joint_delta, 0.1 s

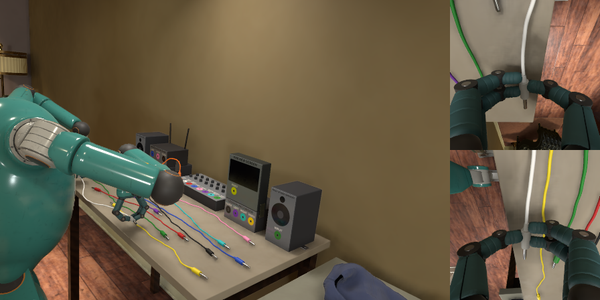R joints 62 54 -62 135 72 -101 90, 295 -163 32, 2 -10 -99, 100 1 2, 6, tips 0 -11 128, 12 12 129, -12 12 130. L joints 63 96 -76 135 77 -74 57, 285 370 31, -1 14 -99, -100 0 1, 5, tips 0 11 128, 12 -11 129, -12 -12 130. Torso joints 485. Base. Camera -195 -1177 554, 65 73 -22, 76 -64 9

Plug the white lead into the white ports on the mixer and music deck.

R560513510500544532535494t500514490i500488494m500486492 L545502527501552460450495t500485490i500512494m500514492 B500500500
